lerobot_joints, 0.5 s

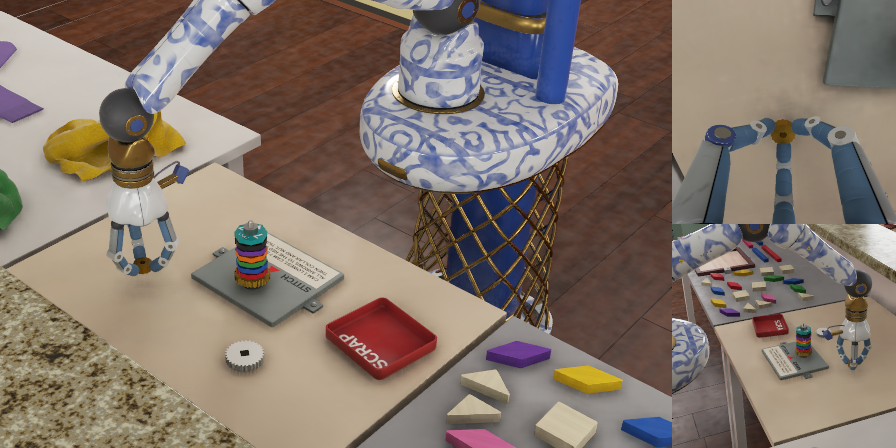R joints 9 59 -6 71 7 50 -79, 625 -124 40, 0 0 -100, 46 89 0, 22, tips 0 -20 146, 16 9 146, -16 9 145. Torso joints 489. Base. Camera 1387 925 980, -62 -54 -56, -66 75 2
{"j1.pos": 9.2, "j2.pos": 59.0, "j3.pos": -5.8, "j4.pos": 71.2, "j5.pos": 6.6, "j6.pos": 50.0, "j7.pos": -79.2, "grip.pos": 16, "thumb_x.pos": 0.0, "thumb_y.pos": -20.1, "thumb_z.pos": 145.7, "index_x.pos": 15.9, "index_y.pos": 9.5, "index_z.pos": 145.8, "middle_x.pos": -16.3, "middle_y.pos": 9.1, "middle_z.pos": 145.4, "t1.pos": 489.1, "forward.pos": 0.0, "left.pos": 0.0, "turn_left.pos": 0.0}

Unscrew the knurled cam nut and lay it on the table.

{"j1.pos": 9.5, "j2.pos": 62.2, "j3.pos": -5.9, "j4.pos": 69.9, "j5.pos": 7.3, "j6.pos": 47.5, "j7.pos": -77.4, "grip.pos": 5, "thumb_x.pos": 0.0, "thumb_y.pos": -6.9, "thumb_z.pos": 139.5, "index_x.pos": -3.3, "index_y.pos": -1.3, "index_z.pos": 134.3, "middle_x.pos": 1.6, "middle_y.pos": 1.0, "middle_z.pos": 135.4, "t1.pos": 489.2, "forward.pos": -0.1, "left.pos": 0.0, "turn_left.pos": 0.0}
